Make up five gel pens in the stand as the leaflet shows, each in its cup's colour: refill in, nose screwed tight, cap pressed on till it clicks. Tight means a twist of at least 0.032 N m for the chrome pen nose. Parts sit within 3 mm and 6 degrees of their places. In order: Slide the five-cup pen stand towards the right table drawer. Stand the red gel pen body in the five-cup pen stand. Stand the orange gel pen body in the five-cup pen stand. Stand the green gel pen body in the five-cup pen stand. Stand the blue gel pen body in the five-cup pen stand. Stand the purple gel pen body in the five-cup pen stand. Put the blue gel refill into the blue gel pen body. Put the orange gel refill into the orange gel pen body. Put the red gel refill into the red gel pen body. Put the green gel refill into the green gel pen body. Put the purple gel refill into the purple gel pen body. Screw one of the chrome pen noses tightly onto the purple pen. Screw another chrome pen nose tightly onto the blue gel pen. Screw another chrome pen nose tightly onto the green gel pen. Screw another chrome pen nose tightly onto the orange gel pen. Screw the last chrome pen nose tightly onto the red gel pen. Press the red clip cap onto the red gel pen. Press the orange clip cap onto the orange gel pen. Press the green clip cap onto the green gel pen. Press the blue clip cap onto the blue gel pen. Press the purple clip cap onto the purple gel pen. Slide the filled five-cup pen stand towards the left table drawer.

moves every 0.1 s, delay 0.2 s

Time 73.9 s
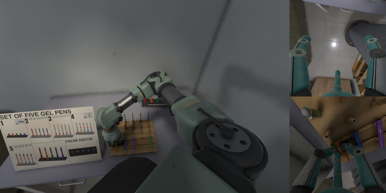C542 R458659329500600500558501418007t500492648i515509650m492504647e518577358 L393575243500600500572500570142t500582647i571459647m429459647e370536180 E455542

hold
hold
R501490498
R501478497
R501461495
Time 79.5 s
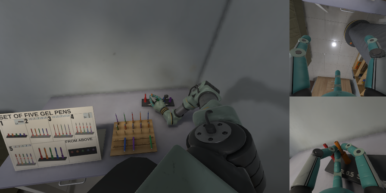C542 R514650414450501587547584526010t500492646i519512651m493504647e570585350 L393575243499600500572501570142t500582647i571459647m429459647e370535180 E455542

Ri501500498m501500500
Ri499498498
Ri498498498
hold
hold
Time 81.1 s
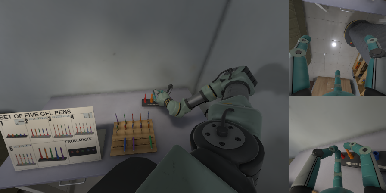C542 R519627400460532586555583495013t500492647i523513647m493504647e595561341 L393575243499600500572501570142t500582647i571459647m429459647e370536180 E455542

R497495453467507491500
R494500452467507490500
R492504451467507490500
R490507448467507490500
R488511446467507490500
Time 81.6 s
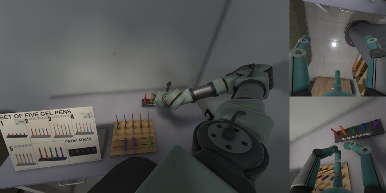C542 R518627380474572564562563454013t500492647i523513647m493504647e598557338 L393575243500600500572501570142t500582647i571459647m429459647e370536180 E455542

R486514442467507490500
R484517439468508489500
R483520433469508490500e452504531
R482523429471507490500e450506530
R485528434476506492500
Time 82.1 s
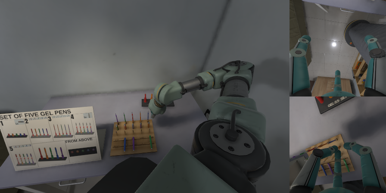C542 R512634355490596526562526426013t500492647i523513647m493504647e585559348 L393575243499600500572501570142t500582647i571459647m429459647e370536180 E455542

R488532445481505493500
R493534464487504496500
R497531481493502498500
R500521493
hold
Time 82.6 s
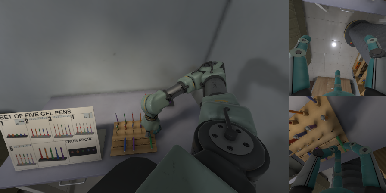C542 R508647334500600501558501418013t500492647i523513647m493504647e571565355 L393575243500600500572500570142t500582647i571459647m429459647e370536180 E455542

hold
hold
R500499499
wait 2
R500509500
R499519500
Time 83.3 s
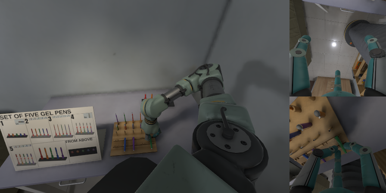C542 R508650333500600500558500418013t500492647i523513647m493504647e570566355 L393575243500600500572501570142t500582647i571459647m429459647e370536180 E455542

R499526500
R499525500
R500517500
hold
R501502499
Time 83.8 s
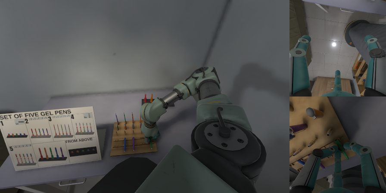C542 R507659334500600500558500418013t500492647i523513647m493504647e567571355 L393575243500600500572501570142t500582647i571459647m429459647e370536180 E455542

hold
hold
hold
Ri490494501
hold
Ri489494500
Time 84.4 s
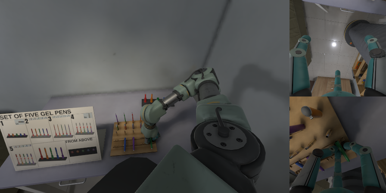C542 R507660334500600500558500418012t500492647i522513647m493504647e567571355 L393575243500600500572501570142t500582647i571459647m429459647e370536180 E455542

Ri489493498
Ri486491495
Ri486491495m501500500
Ri486492494
Rt500502499m502501499
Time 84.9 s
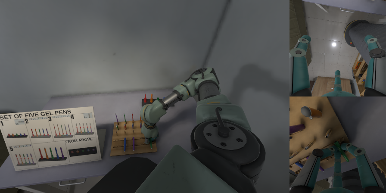C542 R507660334500600500558500418007t500491647i515509649m492504647e567571355 L393575243499600500572501570142t500582647i571459647m429459647e370536180 E455542

Rt500503499m503501499
Rt500504498m504502498
Rm505502499
hold
hold
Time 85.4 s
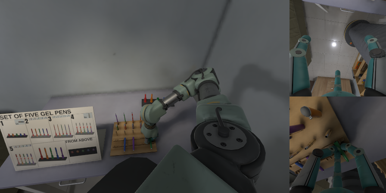C542 R507660334500600500558500418007t500492647i515509650m492504647e567571355 L393575243500600500572501570142t500582647i571459647m429459647e370536180 E455542

Rt500500501m501500500
R500493499t500500501m501500499
R500484498t500501500
R500470500t500502498m503501498
R502457502501500500500t500504497m505503498
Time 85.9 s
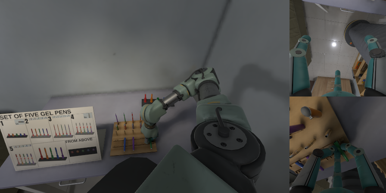C542 R507658334500600500558500418008t500490648i514508650m491503647e568570355 L393575243500600500572501570142t500582647i571459647m429459647e370536180 E455542

R507454516506499502500t500505496m507504498
R517464538515498504500
R525476556523496506500
R531485564528495507500
R532489563531495508500
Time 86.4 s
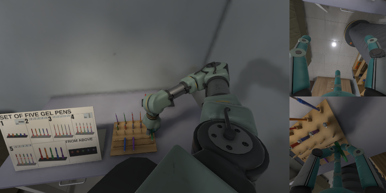C542 R511643344496599514559513420007t500492646i514509650m492504646e579562352 L393575243500600500572500570142t500582647i571459647m429459647e370536180 E455542

R531491560533495508500
R528491556534495509500
R526491554535494509500
R522491552535494509500
R519492550535494509500
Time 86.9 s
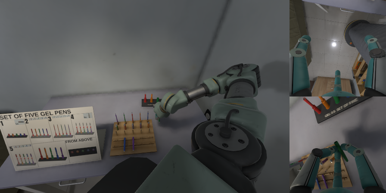C542 R523639371483581555560553440007t500492645i514509650m492504646e596559340 L393575243500600500572501570142t500582647i571459647m429459647e370536180 E455542

R515492549534494509500
R511493549534493509500
R506494549534493509500
R502494550534493509500
R497494550533494509500
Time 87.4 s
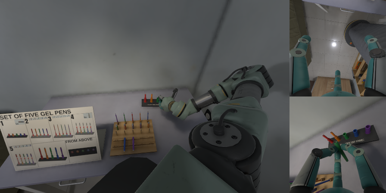C542 R529635394469543585555581479007t500492645i514509650m492504646e597560338 L393575243500600500572501570142t500582647i571459647m429459647e370536180 E455542

R493495550532494508500e461530525
R491501541526495507500
R493510525517496505500
R496514511
R499511502
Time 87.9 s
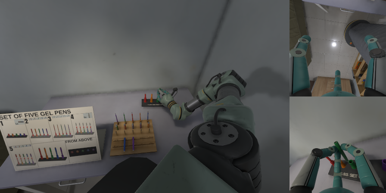C542 R527634413459502591546587519007t500492645i514509650m492504646e584571347 L393575243500600500572501570142t500582647i571459647m429459647e370536180 E455542

hold
hold
hold
hold
hold
hold
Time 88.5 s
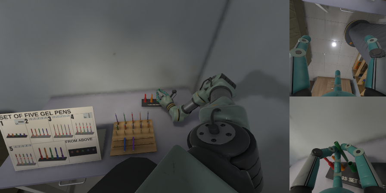C542 R526637414459500591545587521007t500492645i514509650m492504646e581575348 L393575243499600500572501570142t500582647i571459647m429459647e370536180 E455542

R501503500499500497500
R501509500498500495500
R501514500498500495500
R501518500
R501520499
R500520499
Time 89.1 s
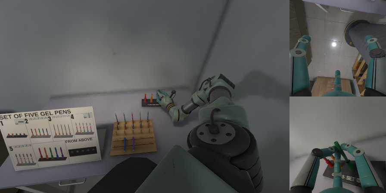C542 R527642415459504591549585519007t500492645i514509650m492504646e580576348 L393575243499600500572501570142t500582647i571459647m429459647e370536180 E455542

R500518498
R500516498
R500510499
R500505499
hold
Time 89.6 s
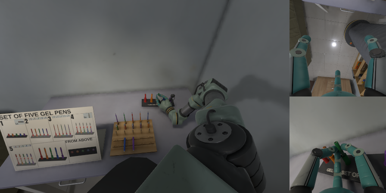C542 R527650414459504591550585519007t500492645i514509650m492504646e575582349 L393575243500600500572501570142t500582647i571459647m429459647e370536180 E455542

hold
hold
Rt500500502i508505500m502500500
Rt500500503i511507500m502500501
Ri511506500m503500501
Ri506503501m504499500
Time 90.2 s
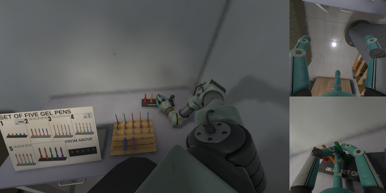C542 R527650414459504591550585519009t500492647i517511650m492504647e575583349 L393575243499600500572501570142t500582647i571459647m429459647e370536180 E455542

Rt500501499i498499500m505499498
Ri495497500m505500497
Rm505500495
Ri497498500m503501496
Rt500500499m503501496
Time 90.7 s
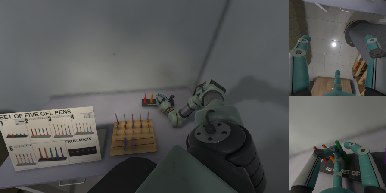C542 R527650414459504591550585519012t500492648i522513650m493504647e575583349 L393575243500600500572501570142t500582647i571459647m429459647e370536180 E455542

Rt500500499m503501497
Rm503501499
Rm504500501
Rm505499501
Rm507498500
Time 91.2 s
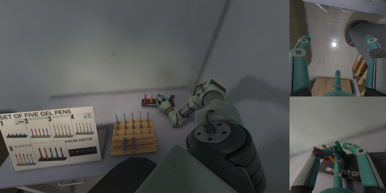C542 R527650414459504591550585519011t500492647i520512650m493504645e575583349 L393575243500600500572501570142t500582647i571459647m429459647e370536180 E455542

Rm506499501
Rm505499500
R500493497
R499485494m503501496
R499471492m497504498
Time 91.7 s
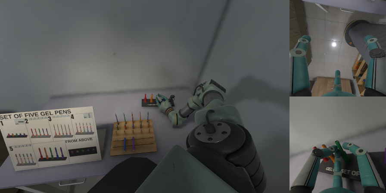C542 R527650414459504591550585519010t500491647i519512650m494503649e575582349 L393575243500600500572501570142t500582647i571459647m429459647e370536180 E455542

R501457491i501500499m497503498e522469497
R498449487497501499500m498500499
R491448480492502498500i502501498m500498500
R480453471486503497500i502501498
R470460462480504496500i502501498
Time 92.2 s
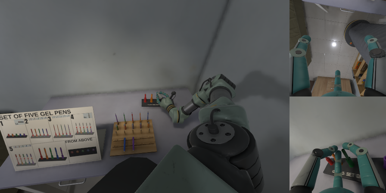C542 R526636411460506592551585517011t500492647i520512649m493506646e585570346 L393575243499600500572501570142t500582647i571459647m429459647e370536180 E455542

R463468456476504494500i502501499
R459475453473504494500
R457481452471504493500
R456486453470504493500
R456491453470504492500e459496526
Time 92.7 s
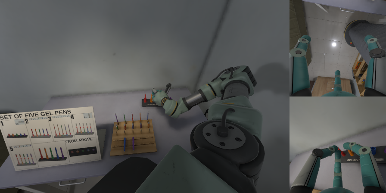C542 R513623395468536587556582486013t500492647i522513647m493505646e590562344 L393575243499600500572501570142t500582647i571459647m429459647e370536180 E455542

R457495452470505492500e448494530
R459499448470505492500e442490531
R461503445470506492500
R464509443470506492500
R465513441471506492500
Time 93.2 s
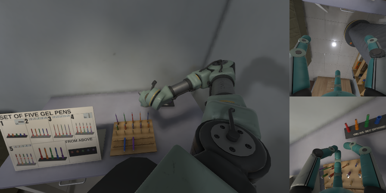C542 R495621375478573565561562451013t500492647i523513647m493505646e571559355 L393575243499600500572501570142t500582647i571459647m429459647e370536180 E455542

R466517441471506492500
R466520442472506492500
R468524442472506493500
R469528443473506493500
R473533448475505494500
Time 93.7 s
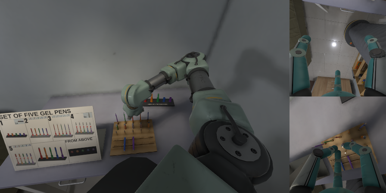C542 R481628350492595531561530427013t500492647i523513647m493505646e545557362 L393574243499600500572501570142t500582647i571459647m429459647e370535180 E455542

R476537457479504495500
R484538470485503497500
R491535483
R498527493
hold
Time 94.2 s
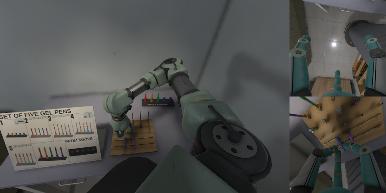C542 R471643331501600501557501418013t500492647i523513647m493505646e530566362 L393574243500600500572500570142t500582647i571459647m429459647e370535180 E455542

R501506500
hold
hold
hold
hold
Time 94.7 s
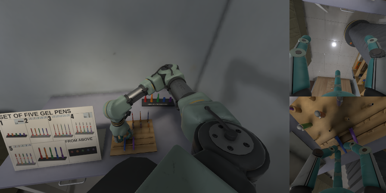C542 R470649330500600500557500418013t500492647i523513647m493505646e530569361 L393574243500600500572500570142t500582647i571459647m429459647e370535180 E455542

hold
R501504500
R501511500
R501518500500500501500
R501522500
R501521500
R501517499
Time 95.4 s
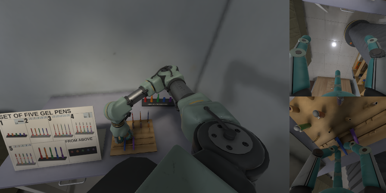C542 R470653331500600500557500418013t500492647i523513647m493505646e530573361 L393574243500600500572500570142t500582647i571459647m429459647e370535180 E455542

R501510499
hold
hold
hold
Ri492495499
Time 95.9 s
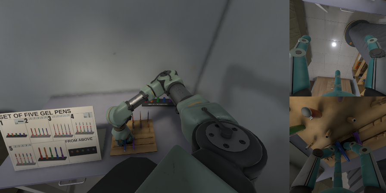C542 R470659330500600500557500418013t500492647i523513647m493505646e530576360 L393574243500600500572500570142t500582647i571459647m429459647e370535180 E455542

Ri489494500
Ri489494500
Ri490494499
Ri488493497
Rt500502499i486492496m501500500
